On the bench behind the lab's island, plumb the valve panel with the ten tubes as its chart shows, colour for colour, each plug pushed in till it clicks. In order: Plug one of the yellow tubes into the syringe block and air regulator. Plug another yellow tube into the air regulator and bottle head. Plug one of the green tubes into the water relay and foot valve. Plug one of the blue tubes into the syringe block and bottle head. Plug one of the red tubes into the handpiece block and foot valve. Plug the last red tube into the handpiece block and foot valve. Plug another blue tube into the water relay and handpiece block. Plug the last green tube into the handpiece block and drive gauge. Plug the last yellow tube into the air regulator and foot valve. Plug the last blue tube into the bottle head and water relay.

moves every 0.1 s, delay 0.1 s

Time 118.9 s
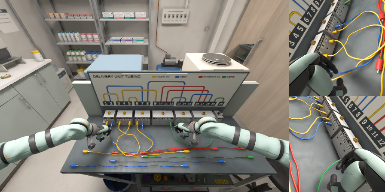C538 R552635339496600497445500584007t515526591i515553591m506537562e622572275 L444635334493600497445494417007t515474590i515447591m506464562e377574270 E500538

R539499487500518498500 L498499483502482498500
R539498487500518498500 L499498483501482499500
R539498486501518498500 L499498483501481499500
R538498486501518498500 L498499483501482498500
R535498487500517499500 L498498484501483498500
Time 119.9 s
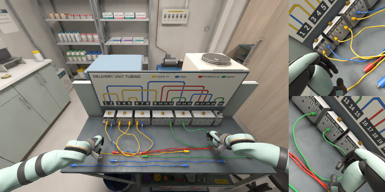C538 R588635328500600500500500600007t515526591i515553591m506537562e633561253 L442635320500600500499500400007t515474590i515447591m506464562e378585258 E500538

hold
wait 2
R499499499 L499499499
hold
R499498499
hold
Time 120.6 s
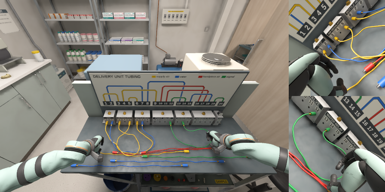C538 R588635328500600500500500600007t515526591i515553591m506537562e633562253 L442635320500600500499500400007t515474590i515447591m506464562e378585258 E500538

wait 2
B500493500
B500481500
B500467500
B500456499
B499447499
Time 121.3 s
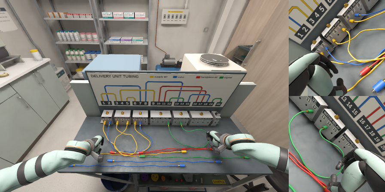C538 R590634328501600500500500600007t515526591i515553591m506537562e637561253 L444635320501600500499500400007t515474590i515447591m506464562e382585258 E500538

B499442499
B500441500
B500442500
B499447499
B500455499
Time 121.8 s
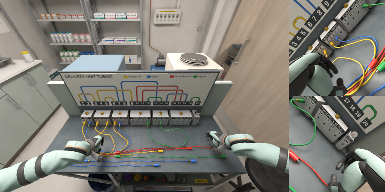C538 R587635328499600500500500600007t515526591i515553591m506537562e632562253 L442635320500600500499500400007t515474590i515447591m506464562e377585258 E500538

B500466500
B500478500
hold
hold
hold
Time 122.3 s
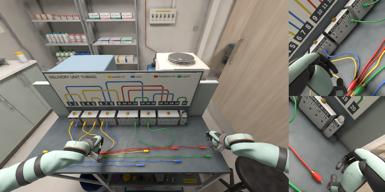C538 R586635328499600500500500600007t515526591i515553591m506537562e630562253 L441635320499600500499500400007t515474590i515447591m506464562e374585257 E500538

hold
hold
hold
hold
hold
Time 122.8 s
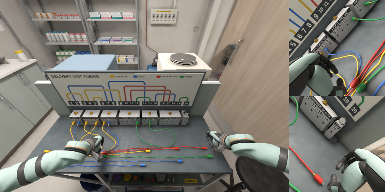C538 R588635328500600500500500600007t515526591i515553591m506537562e633562253 L442635320500600500499500400007t515474590i515447591m506464562e378585258 E500538

hold
hold
R495505499
R492513500
R490519500
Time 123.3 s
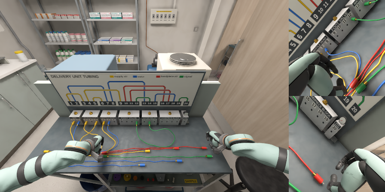C538 R587636328500600500500500600007t515526591i515553591m506537562e633563253 L442635320500600500499500400007t515474590i515447591m506464562e378585258 E500538

R488523500
R489524499
R492522499
R496517499
R499512499
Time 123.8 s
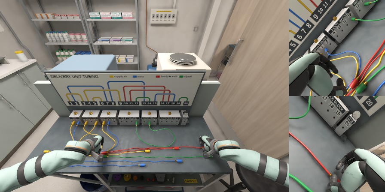C538 R582649328500600500500500600007t515526591i515553591m506537562e629576254 L442635320500600500499500400007t515474590i515447591m506464562e378585258 E500538

R500506499
hold
hold
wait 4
R500498500
hold
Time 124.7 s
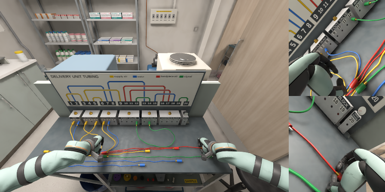C538 R581653328500600500500500600007t515526591i515553591m506537562e628579254 L442635320500600500499500400007t515474590i515447591m506464562e378585258 E500538

R500498499
hold
Rt500504500i500498500
Rt500506500i501495500
hold
Ri501495500
